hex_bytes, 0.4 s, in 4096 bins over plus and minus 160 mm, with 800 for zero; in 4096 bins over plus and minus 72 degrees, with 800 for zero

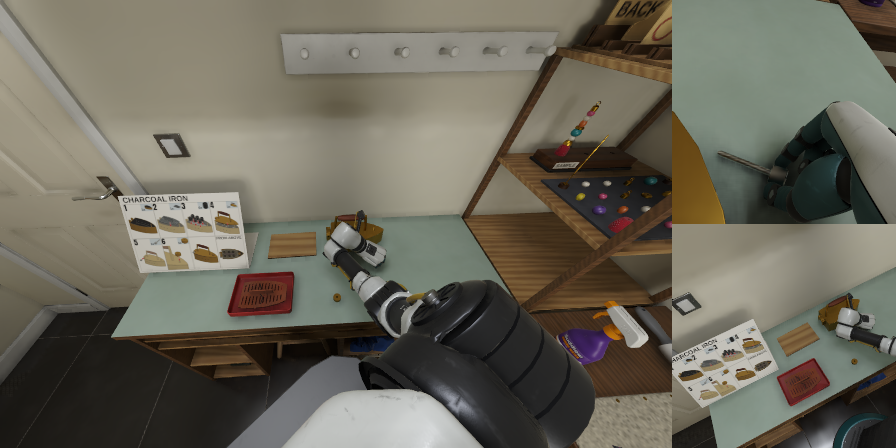R 161 746 539, 15 93 34, 91 0 -42, 6, tips 16 32 125, 15 62 126, 6 44 74, -10 40 66, -21 39 60. Base. Camera 762, 0 72 70, 100 0 0

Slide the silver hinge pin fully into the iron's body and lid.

800800800800800800FFF8198BE7B582375B7B58018007DF7FE7FF7DB8037F67E8800800800
